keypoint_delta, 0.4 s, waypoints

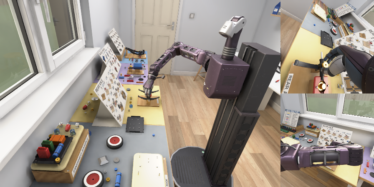R 86 641 1082, 0 100 0, -50 0 -86, 20, tips 12 23 104, 20 55 105, 5 55 104, -8 34 49, -18 34 44. Base. Camera 734, 2 50 86, 100 -3 0

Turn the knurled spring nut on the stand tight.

R500501500484500512513501493t501498500i500501500m500502500r500500503l500500501 B500500500
